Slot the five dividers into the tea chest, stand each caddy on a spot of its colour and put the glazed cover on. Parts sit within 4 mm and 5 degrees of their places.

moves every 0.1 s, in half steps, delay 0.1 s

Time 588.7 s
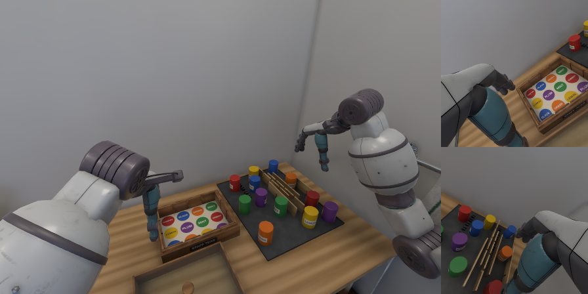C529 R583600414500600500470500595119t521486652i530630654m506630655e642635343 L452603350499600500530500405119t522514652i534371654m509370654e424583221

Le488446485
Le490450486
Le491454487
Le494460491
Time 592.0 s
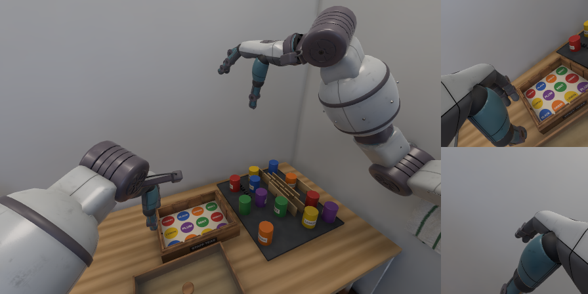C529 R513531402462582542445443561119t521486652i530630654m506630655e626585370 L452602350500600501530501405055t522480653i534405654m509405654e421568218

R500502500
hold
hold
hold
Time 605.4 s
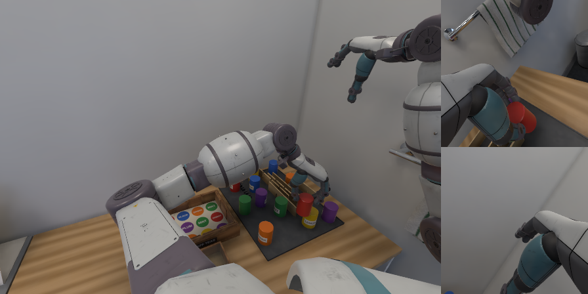C529 R594531412493582556489443581119t521486652i530630654m506630655e635604326 L569623385500600502401500511042t521474653i533411655m509411654e448592342

L413562513
L440570513
L468566508
L489552503
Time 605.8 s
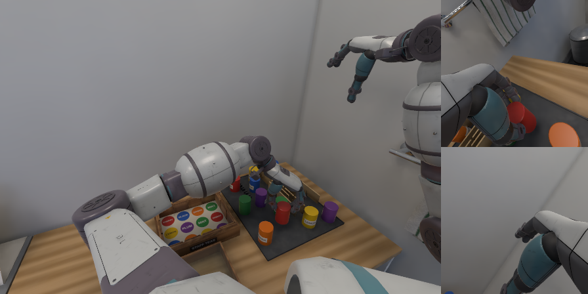C529 R594531412493582556489443581119t521486652i530630654m506630655e635604326 L553635387501600501401501511042t521474653i533411655m509411654e435591332

L497530501
L500514500t502484497
hold
hold
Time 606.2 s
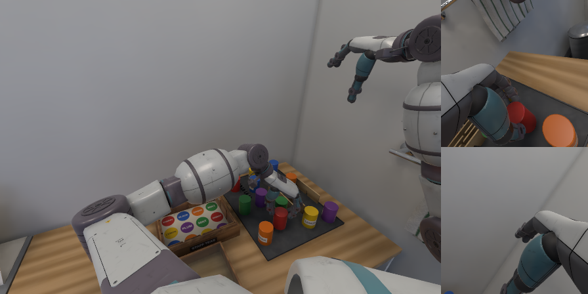C529 R594531413493582556489443582119t521486652i530630654m506630655e635603326 L552641387500600501401500511042t521474653i533411655m509411654e434593330

hold
L500508500
L502516501498500499500
L500520500
L500516500t502488498i499506499m500506499
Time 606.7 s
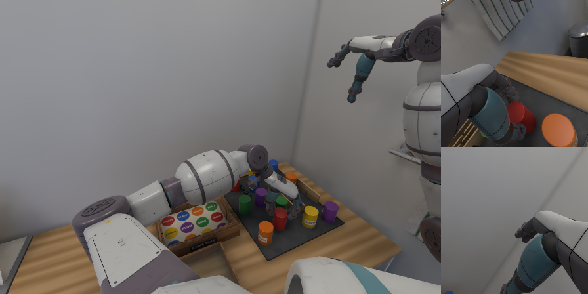C529 R594531412493582556489443581119t521486652i530630654m506630655e635603326 L552642387500600501401500511042t522474653i533411655m509411654e434594330

L500510500t501496500i500502500m500502500
Lt500501500i500499500m500499500
hold
Lt499500500i500499500m500499500
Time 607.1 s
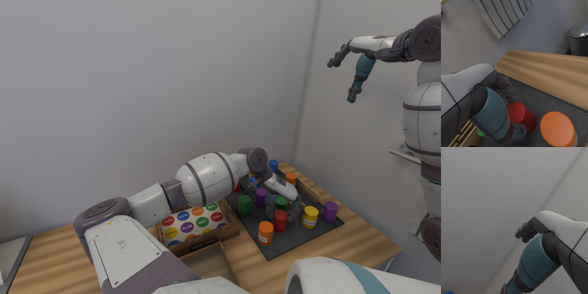C529 R594531412493582556489443581119t521486652i530630654m506630655e635603326 L552644387501600501401501511044t522475653i534411655m509411655e435595330

Lt499500500i500499500m500499500
Lt500502500i500497500m500497500
Lt500505500i500494500m500495500
hold
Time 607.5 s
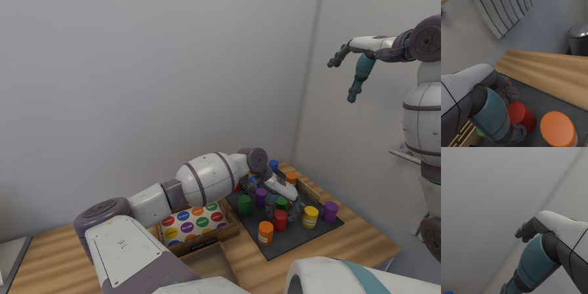C529 R594531413493582556489443582119t521486652i530630654m506630655e635603326 L552644387501600501401501511048t521477653i534409655m509409655e435595330

Lt500502500i500498500
Lm500499500
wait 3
L500478500
L500454500t500498500i500502500m500502500
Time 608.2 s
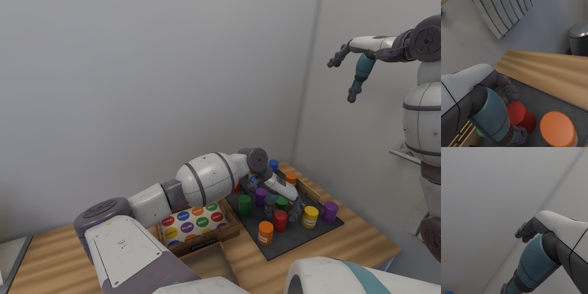C529 R594531413493582556489443582119t521486652i530630654m506630655e635603326 L552644387501600501401501511055t521480653i534404655m509404655e435595330

L501428503t500494500i500506500m500506500e496470511
L504422505500498500500t500491500i500509500m500509500
L514434512500492500500t500489500i500510500m500510500
L527458522501484503500t500489500i500511500m500510500
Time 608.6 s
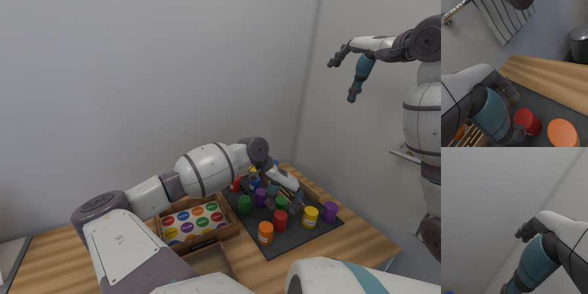C529 R594531412493582556489443581119t521486652i530630654m506630655e635604326 L553632387501600501401501511044t522475653i534410655m509410655e434590332

L546484537500476504500t500489500i500511500m500511500
L561500550499468506500t500490500i500506500m500506500
L572508561499462506500t500496500i500505500m500505500
L575508562501460507500i500502500m500501500
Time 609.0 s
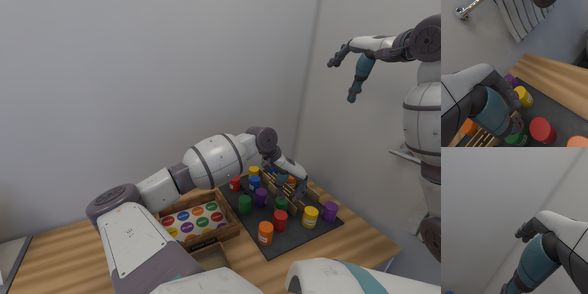C529 R594531412493582556489443582119t521486652i530630654m506630655e635604326 L560627394498600500400498495018t522461654i534423655m509423655e441591338

L571508558501462507500t500496499i500504499m500504499
L564510554502464505500t500498500i500501500m500501500e564504538
L550522542503472504500m500501500
L536532529503480504500i500499500
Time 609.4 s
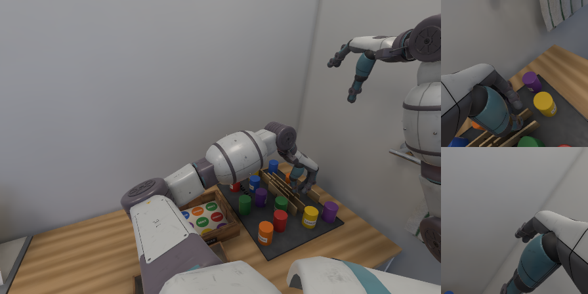C529 R594531413493582556489443582119t521486652i530630654m506630655e635603326 L574629406494600497405493470011t522458653i534427655m509426654e456593347

L519540515
L507534508502494501500
L499522502
hold
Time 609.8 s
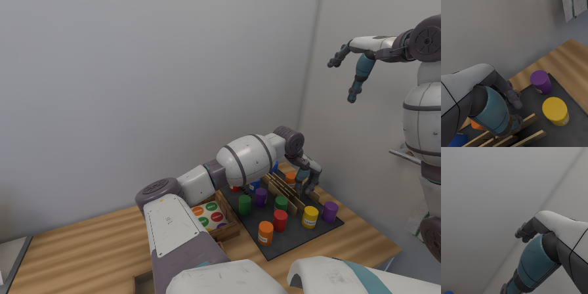C529 R594531413493582556489443582119t521486652i530630654m506630655e635603326 L579635410492600497408491461012t522458654i534426655m509426655e461596349

hold
hold
hold
L502520501
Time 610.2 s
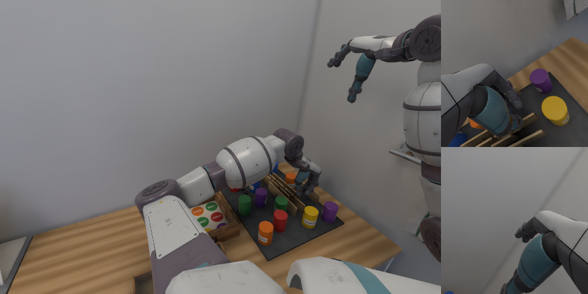C529 R594531412493582556489443581119t521486652i530630654m506630655e635603326 L579636410492600498409492460012t522458654i534426655m509426655e461596349

L503540499500502500500
L501556498
L501554498t500497500i500502500m500502500
L500548500t500494500i500505500m500505500
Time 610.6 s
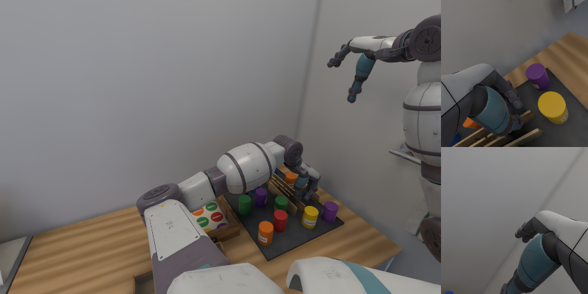C529 R594531413493582556489443582119t521486652i530630654m506630655e635604326 L579644410492600497408492461012t522458654i534426655m509426655e461599348

L500538500i500505500m500505500
L500520500t500494500i500506500m500505500
L500506500t500499500m500506500
Lt500492497i499503498m500503498
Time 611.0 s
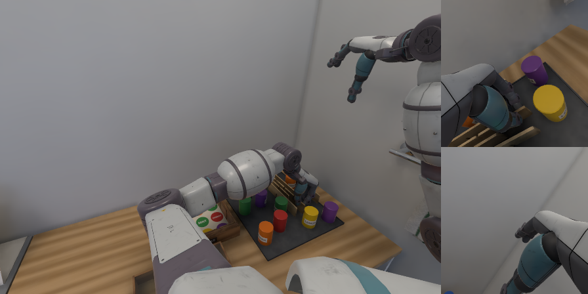C529 R594531413493582556489443582119t521486652i530630654m506630655e635603326 L579650410492600498408492461002t522454654i534431655m509431655e462602346

Lt501483494i498506497m500505496
Lt502476491i498508496m499508495
L500488500t502479492i498509496
L500466500i498510496m499510495
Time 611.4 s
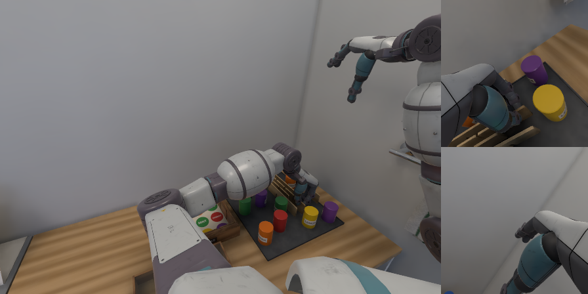C529 R594531413493582556489443582119t521486652i530630654m506630655e635603326 L579650410492600498408492461000t522451653i534431654m509431654e462602346

L500438500e496474511
L500416500e496462516
L495410502500498500500e494460515
L488420500500492500500
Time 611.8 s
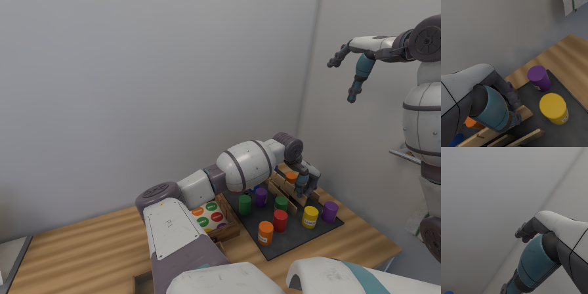C529 R594531413493582556489443582119t521486652i530630654m506630655e635604326 L579638410492600498408492461000t522451653i534431654m509431654e461598348

L469446501500484500500
L447468500499474497500
L429486499500466496500
L421496497502462497500
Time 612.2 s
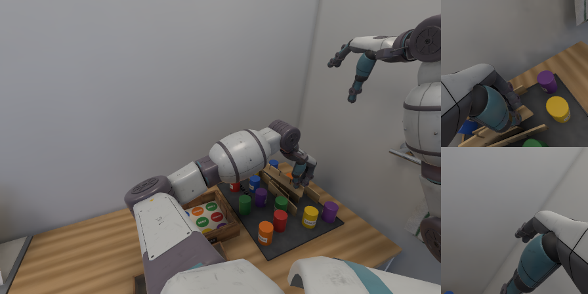C529 R594531413493582556489443582119t521486652i530630654m506630655e635604326 L572628410494600497414493449000t522451653i534431654m509431654e456593348

L419498498504460497500
L419502498503460499500
L419500501502458497500e435478457
L420500499502458497500
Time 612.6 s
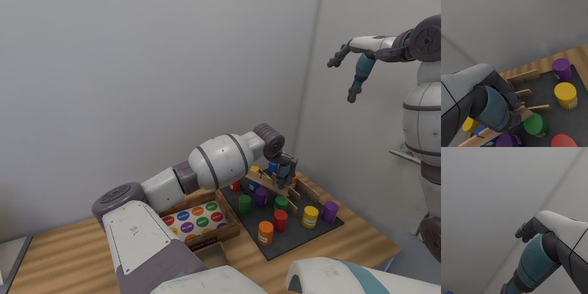C529 R594531412493582556489443581119t521486652i530630654m506630655e635604326 L556627409497600497431496427000t522451653i534431654m509431654e442591339

L419500498503460499500
L417500497503460499500
L419500498503460499500
L419500498504458500500
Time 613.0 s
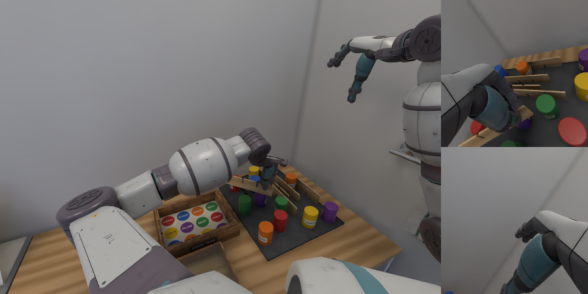C529 R594531413493582556489443581119t521486652i530630654m506630655e635604326 L539627409500600499455499411000t522451653i534431654m509431654e430586330

L420500499504460500500
L419502498504460500500
L419500498503458499500
L420500496502458501500e467468468
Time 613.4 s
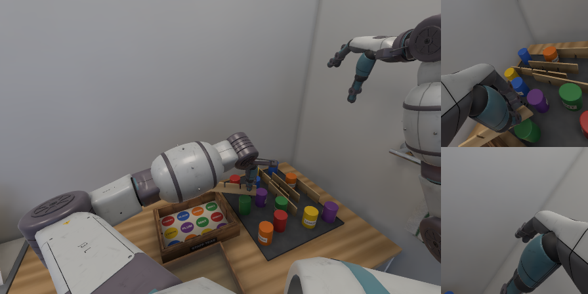C529 R594531413493582556489443581119t521486652i530630654m506630655e635604326 L523627408501600501481502402000t522451653i534431654m509431654e421582321

L420500499503460502500
L419500501503460502500
L421502497503460502500
L421500497503460502500
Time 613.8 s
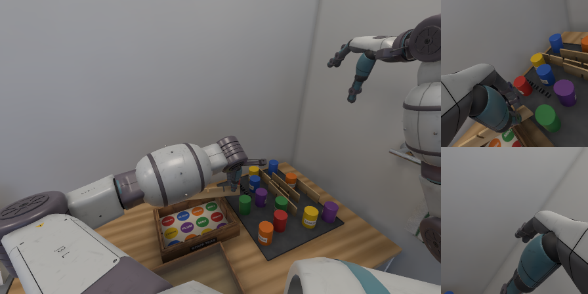C529 R594531413493582556489443581119t521486652i530630654m506630655e635604326 L507627408501600504510504401000t522451653i534431654m509431654e415576314

L426502498503462502500
L434504500503466502500
L450510500503474504500
L469516499501484503500t503480493i498510497m498511495
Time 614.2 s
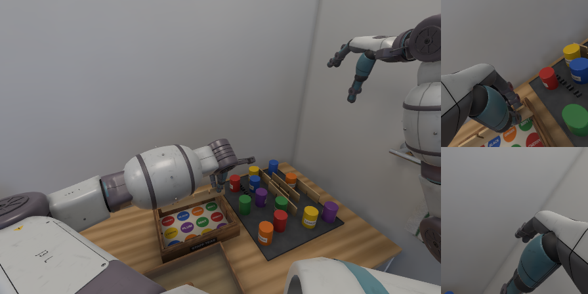C529 R594531412493582556489443581119t521486652i530630654m506630655e635604326 L493628408499600506534506406000t522451653i534431654m509431654e411572309

L484516500499492502500
hold
hold
hold
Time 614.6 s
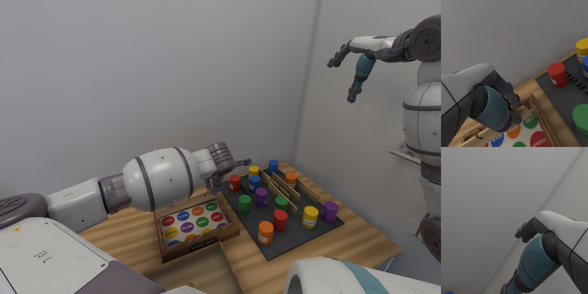C529 R594531413493582556489443582119t521486652i530630654m506630655e635604326 L490630408498600506539506408000t521451653i533431655m508432654e410572308

L504504500498502499500
L506508501495504497500
L504510500496504495500
L500508500
L497510498500500496500
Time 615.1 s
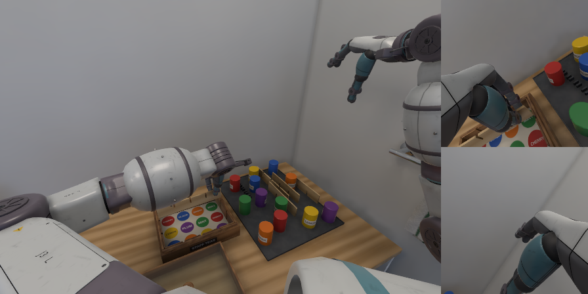C529 R594531413493582556489443582119t521486652i530630654m506630655e635604326 L491632408500600504538504407000t521451653i533431655m508432654e411572308

L497512498502500497500
L498514499
L500516500
L500514500
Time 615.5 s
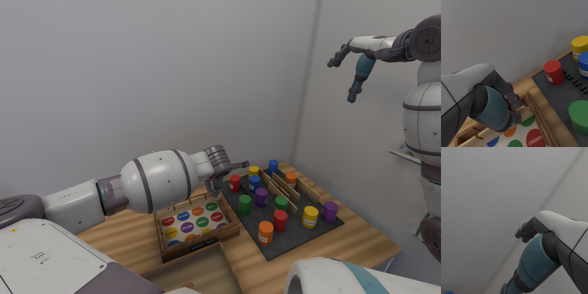C529 R594531412493582556489443581119t521486652i530630654m506630655e635604326 L490634407502600505538504407000t521451653i533431655m508432654e410571307

L498514499499500502500
L500514500498500503500
L504518500496500507500
L506516501
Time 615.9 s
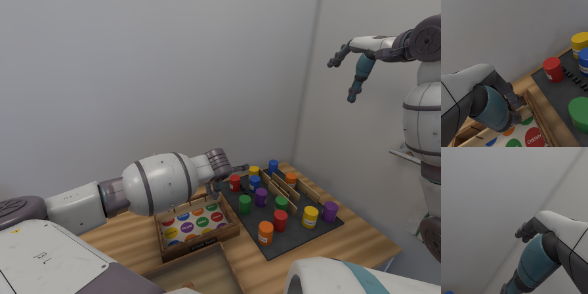C529 R594531413493582556489443581119t521486652i530630654m506630655e635604326 L490637407501600504538503407000t521451653i533431655m508432654e410572307

L503512502
L502506501499500502500
hold
hold
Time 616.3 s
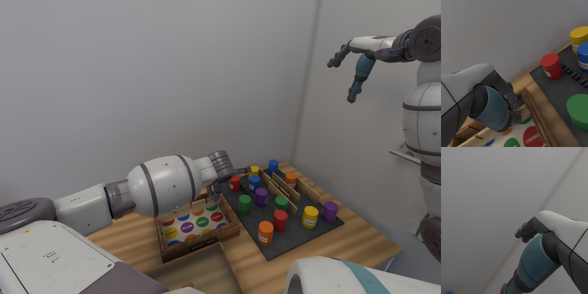C529 R594531413493582556489443582119t521486652i530630654m506630655e635604326 L491639408498600502538503407000t521451653i533431655m508432654e412575309

hold
L500514500498500499500
L500530500t502485494i499508497m500508496
L500540500498500499500t501495498i500503499m500503499
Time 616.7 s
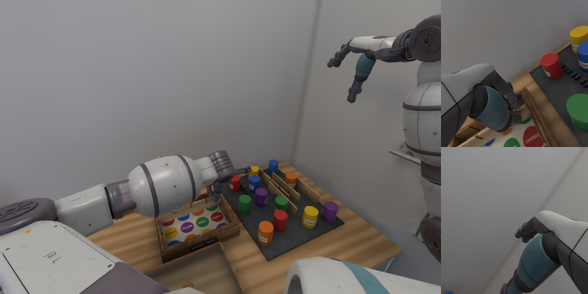C529 R594531413493582556489443581119t521486652i530630654m506630655e635604326 L491640408498600502538503407000t521451653i533431655m508432654e412575309

L500538500t500501500i500499500m499500500e504504505
L500532500m500499500e501500503
L500522500i499499500m500499500e500502500
Lt500501500i500499500m500499500
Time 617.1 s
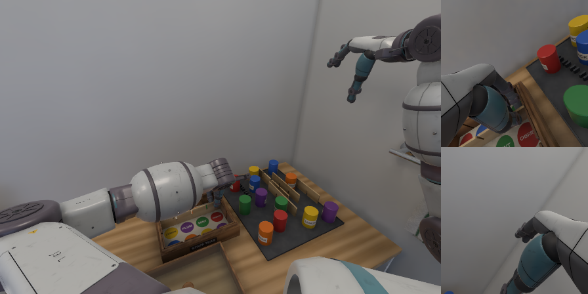C529 R594531413493582556489443582119t521486652i530630654m506630655e635604326 L491647408499600501538502407003t521453653i534430655m508430655e412577309

Lt500503500i500497500m500497500
L500502500t500507499i500493499m500493499
Lt500506500i500493500m501495500
Lt500503500i500494500
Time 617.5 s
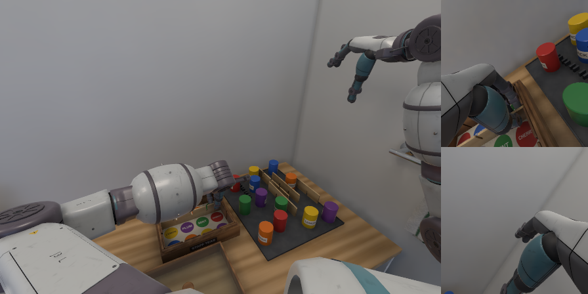C529 R594531412493582556489443581119t521486652i530630654m506630655e635604326 L491649408499600502538502407009t521457653i533427654m508427655e412577309

L500488500i500496500
L500466500i501497500
L506448506500504500500t500499500i501502500m500502499
L516444513500512500500
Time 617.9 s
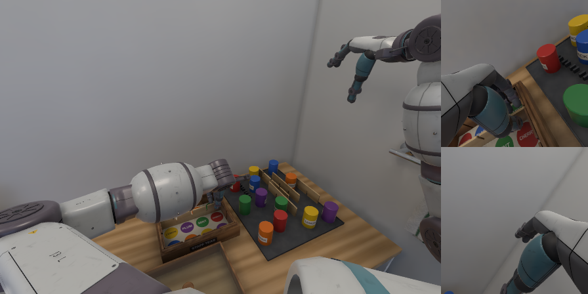C529 R594531413493582556489443582119t521486652i530630654m506630655e635604326 L491646408499600502538502407017t521460653i533421654m509424655e412576309

L530454524500522500500t500499500i500504500
L544470536500530500500t501497499i499500500m500501500
L554486544500538500500t501492498i499502499m500504499
L559494547501542498500t500501500i500499500m500499500
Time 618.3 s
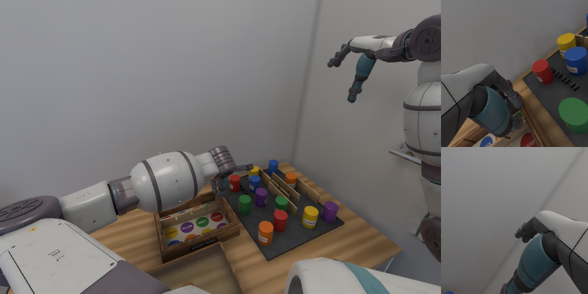C529 R594531412493582556489443581119t521486652i530630654m506630655e635603326 L496637412499600502525502403013t521458653i534424654m509426654e414576312

L559496547503542499500t500497500i500502500m500501500
L561498548503542499500t501493498i499504499m500503499
L561500548503542499500t501488496i499507498m500506498
L559500547501544498500t499505501i501499501m500498501e532516536
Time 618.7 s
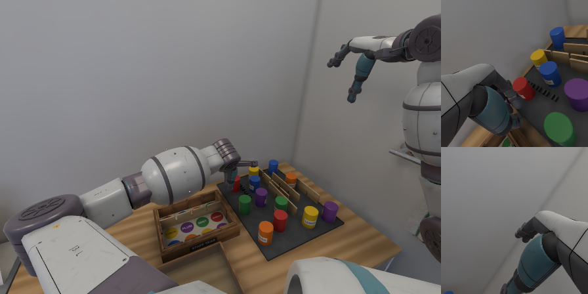C529 R594531412493582556489443581119t521486652i530630654m506630655e635603326 L508636421499600503496503400005t522453652i533426654m509428654e419581318

L559500547501544498500t499510503i501497502e534514537
L559498547501542498500e538514539
L559500547501542498500
L561500548502542497500
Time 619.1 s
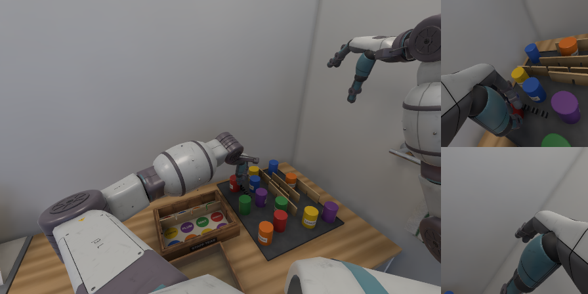C529 R594531413493582556489443582119t521486652i530630654m506630655e635604327 L519636431500600503467503406011t521457653i534426655m509426654e426585326

L561500548504542497500
L559500547503542499500
L559498547501542498500
L559500547501542498500
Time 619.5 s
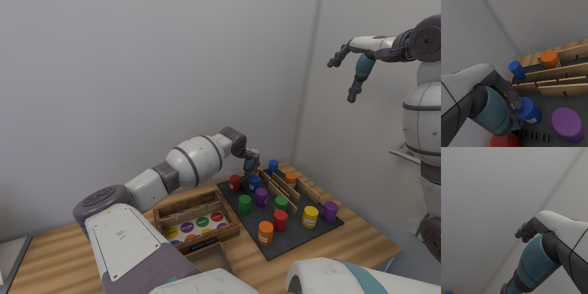C529 R594531413493582556489443582119t521486652i530630654m506630655e635604327 L531636441502600504441504419012t522458653i534426655m509426654e437589335

L559500547501542498500
L559500547503544499500
L555498545503540499500
L549500539501534498500
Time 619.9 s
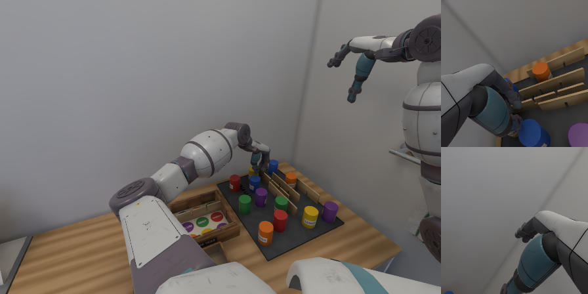C529 R594531413493582556489443582119t521486652i530630654m506630655e635604327 L543635450504600503420505440012t522458653i534426655m509426654e451592345

L538502530500528500500
L528504520500520500500e545496523
L516504511503510499500e525494516
hold
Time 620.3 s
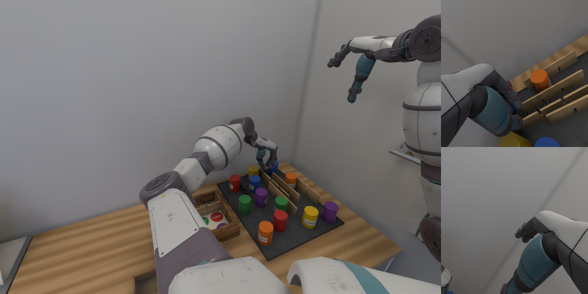C529 R594531413493582556489443582119t521486652i530630654m506630655e635604327 L551636457505600503409506458012t522458653i534426655m509426654e465592353

L500500500500502500500
L498500499
L500500500500500500500
L500504500
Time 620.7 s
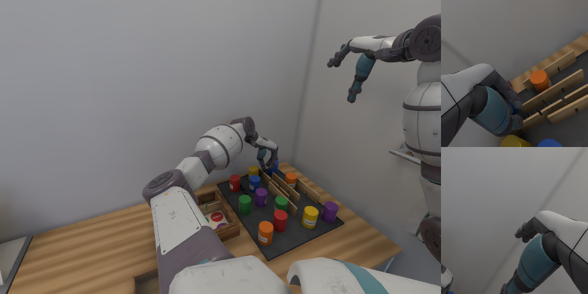C529 R594531412493582556489443581119t521486652i530630654m506630655e635604326 L552636457505600503409506460012t522458653i534426655m509426654e466592353

L499520502
L496538503
L497554501
L497556501t500498500i500503500m500502500
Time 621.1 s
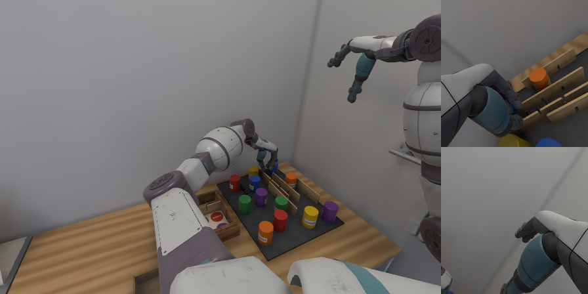C529 R594531412493582556489443581119t521486652i530630654m506630655e635604326 L552640457505600503409506459012t522458653i534426655m509426654e466593353

L500548500t500494500i500506500m500505500
L500536500i500506500m500505500
L500520500t500495500i500506500m500505500
L500508500t500500499i500502500m500502500
